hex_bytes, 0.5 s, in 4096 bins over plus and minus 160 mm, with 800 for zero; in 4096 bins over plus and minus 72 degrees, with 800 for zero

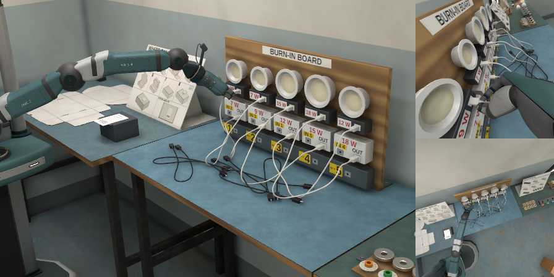R 51 594 1892, 50 52 69, 56 41 -72, 0, tips 15 40 123, 16 59 126, 6 44 68. Base. Camera 802, -2 38 93, 100 5 0

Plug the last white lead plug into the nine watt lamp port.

7D88677907EE81080FD8B7FD75C80B7FD8BB80C8017F78447FF800803
